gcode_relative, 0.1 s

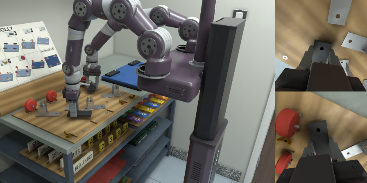R 567 -60 40, 1 0 -100, -85 -53 -1, 43. L 439 226 39, 0 0 -100, 54 -84 0, 43. Base. Camera -319 987 634, 44 -80 -42, -86 -50 5

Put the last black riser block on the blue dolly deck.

T1 G91 G1 X-2.3 Y-1.5 Z18.3 A0.0 B0.0 C2.8 S32.9
T2 G91 G1 X-0.2 Y-2.7 Z18.0 A-0.1 B-0.1 C-2.5 S33.2
